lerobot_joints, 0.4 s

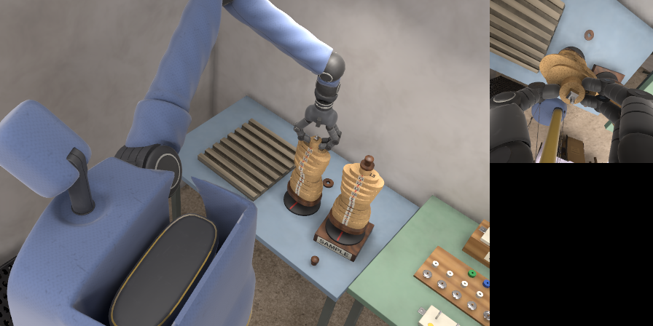R joints -27 119 -116 103 52 17 -95, -166 -914 330, -1 0 -100, -99 -14 1, 31, tips 0 -28 158, 15 26 160, -15 25 160. Torso joints 798. Base. Camera -451 440 1645, 26 -63 -73, -90 -44 7
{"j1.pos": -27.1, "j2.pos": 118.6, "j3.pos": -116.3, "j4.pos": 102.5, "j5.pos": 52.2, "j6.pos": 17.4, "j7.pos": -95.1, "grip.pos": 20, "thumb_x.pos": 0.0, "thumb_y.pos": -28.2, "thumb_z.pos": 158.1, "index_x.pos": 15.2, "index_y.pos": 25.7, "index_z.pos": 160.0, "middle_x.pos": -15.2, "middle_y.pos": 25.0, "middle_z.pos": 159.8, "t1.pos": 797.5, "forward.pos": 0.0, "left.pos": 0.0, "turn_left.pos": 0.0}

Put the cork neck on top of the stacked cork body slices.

{"j1.pos": -27.2, "j2.pos": 118.8, "j3.pos": -116.4, "j4.pos": 102.7, "j5.pos": 52.3, "j6.pos": 17.5, "j7.pos": -95.1, "grip.pos": 21, "thumb_x.pos": 0.0, "thumb_y.pos": -29.2, "thumb_z.pos": 158.2, "index_x.pos": 15.2, "index_y.pos": 26.8, "index_z.pos": 160.0, "middle_x.pos": -15.2, "middle_y.pos": 26.1, "middle_z.pos": 159.8, "t1.pos": 797.4, "forward.pos": 0.0, "left.pos": 0.1, "turn_left.pos": 0.0}
